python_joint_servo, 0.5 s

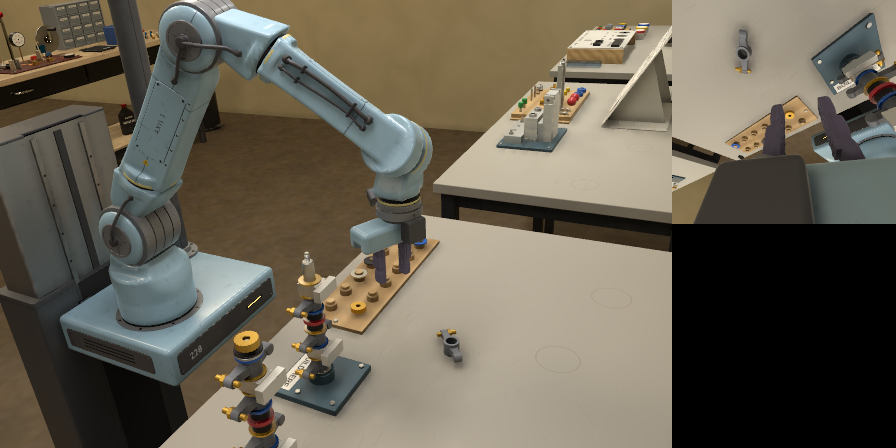R joints -1 27 8 101 -21 62 23, 554 61 186, -1 0 -100, -47 -88 0, 34. Torso joints 541. Base. Camera 911 -698 666, -47 77 -43, 87 49 -9
arm.servo_j([-0.022, 0.478, 0.139, 1.756, -0.368, 1.077, 0.395])
arm.gripper.move(0.034)
torso.move(0.541)
base.move(0.000, 0.000, 0.000)

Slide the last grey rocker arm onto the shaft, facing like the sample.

arm.servo_j([-0.172, 0.725, 0.043, 1.594, -0.290, 0.959, 0.793])
